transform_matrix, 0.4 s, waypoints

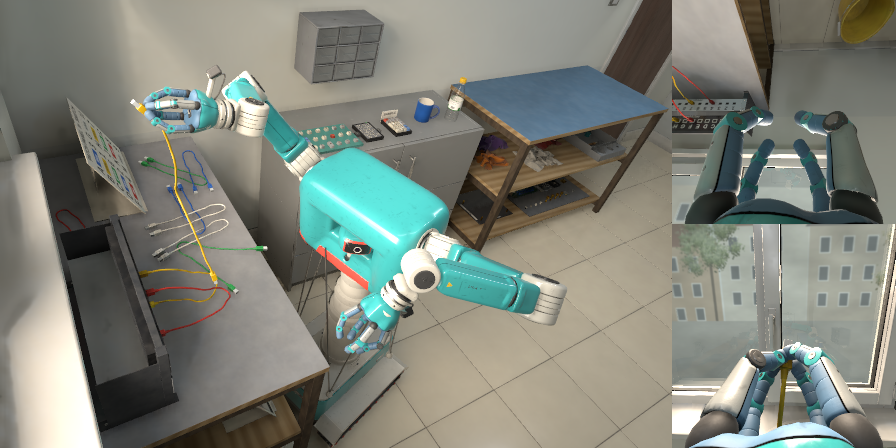R 609 -175 683, 93 -26 27, 0 -73 -68, 6, tips 0 -1 121, 7 0 123, 0 18 122, -12 0 122. L 481 298 322, 54 -20 -82, -31 85 -42, 36, tips 0 25 123, 25 0 123, 0 -25 123, -25 0 123. Base. Camera 1024 588 1164, -62 -44 -66, -67 73 14
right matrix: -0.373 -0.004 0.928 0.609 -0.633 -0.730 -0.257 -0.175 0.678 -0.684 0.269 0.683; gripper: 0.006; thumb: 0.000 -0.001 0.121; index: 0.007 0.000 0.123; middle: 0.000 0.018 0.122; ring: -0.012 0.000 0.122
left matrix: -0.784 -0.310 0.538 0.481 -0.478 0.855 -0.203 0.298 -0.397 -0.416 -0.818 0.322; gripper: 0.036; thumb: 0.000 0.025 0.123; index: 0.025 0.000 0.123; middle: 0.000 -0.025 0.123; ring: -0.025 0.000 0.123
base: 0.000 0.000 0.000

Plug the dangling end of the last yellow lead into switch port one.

right matrix: -0.376 0.001 0.926 0.604 -0.634 -0.730 -0.256 -0.174 0.676 -0.684 0.275 0.686; gripper: 0.000; thumb: 0.000 0.015 0.109; index: -0.021 0.000 0.102; middle: 0.007 -0.012 0.101; ring: 0.007 0.008 0.109
left matrix: -0.786 -0.307 0.537 0.477 -0.476 0.855 -0.207 0.298 -0.396 -0.418 -0.818 0.324; thumb: 0.000 0.024 0.123
base: 0.002 0.001 -0.010
